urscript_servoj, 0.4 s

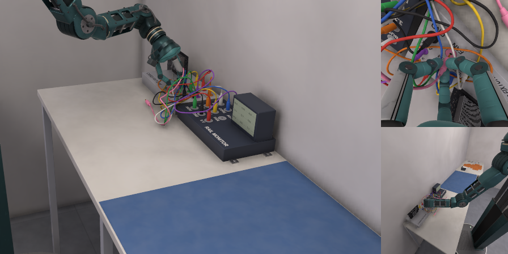R joints -3 28 63 -56 -91 -65, 578 -110 79, 29 -30 -91, 28 93 -22, 7, tips 0 -12 152, 10 6 151, -10 6 151. Torso joints 779. Base. Camera -589 -1072 677, 71 54 -45, 63 -77 6
servoj([-0.0534, 0.4856, 1.0982, -0.9770, -1.5841, -1.1392])
rq_move(243)
set_thumb([0.000, -0.012, 0.152])
set_index([0.010, 0.006, 0.151])
set_middle([-0.010, 0.006, 0.151])
set_torso([0.779])
set_base([0.000, 0.000, 0.0000])

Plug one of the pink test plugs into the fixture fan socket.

servoj([-0.0527, 0.4929, 1.0497, -0.9761, -1.5608, -1.1057])
rq_move(255)
set_thumb([0.000, 0.004, 0.142])
set_index([-0.010, -0.006, 0.137])
set_middle([0.010, -0.005, 0.137])
set_base([0.000, 0.000, -0.0002])
